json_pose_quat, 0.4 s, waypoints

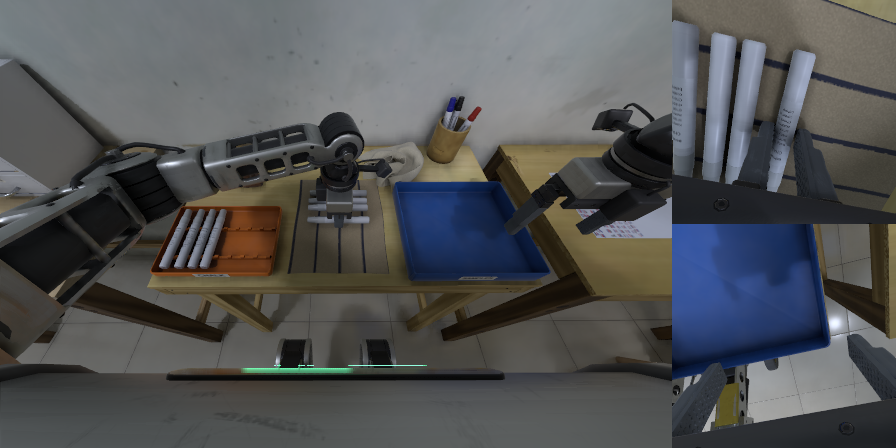R 310 -348 138, 0 0 -100, 0 -100 0, 110. L 412 -7 17, 0 0 -100, -100 1 0, 20. Base. Head 0 56. Camera 111 0 440, 56 0 -83, 0 -100 0
{"right": {"position": [0.310, -0.348, 0.138], "rotation": [0.000, 1.000, 0.000, 0.000], "gripper": 0.110}, "left": {"position": [0.412, -0.007, 0.017], "rotation": [0.000, -0.703, 0.711, 0.001], "gripper": 0.020}, "base": [0.000, 0.000, 0.000], "head": [-0.001, 0.980]}

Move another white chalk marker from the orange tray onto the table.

{"left": {"position": [0.412, -0.007, 0.033], "rotation": [0.000, -0.701, 0.713, 0.000]}, "head": [-0.003, 0.978]}
